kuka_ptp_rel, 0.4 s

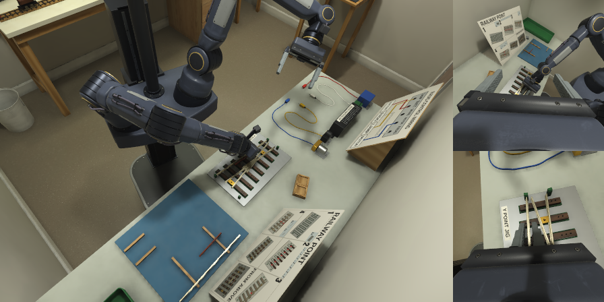R joints -24 82 23 83 -4 12 113, 371 285 39, -10 66 -75, 99 15 0, 14. L joints 24 3 -27 94 44 90 78, 378 378 407, 47 -71 -52, -74 -64 20, 110. Torso joints 576. Base. Camera 842 -231 1015, -44 34 -83, 52 85 7

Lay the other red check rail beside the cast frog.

R: PTP_REL {A1 0.12, A2 -1.70, A3 0.03, A4 1.11, A5 0.34, A6 0.50, A7 0.20}
R: GRIP(15.5)
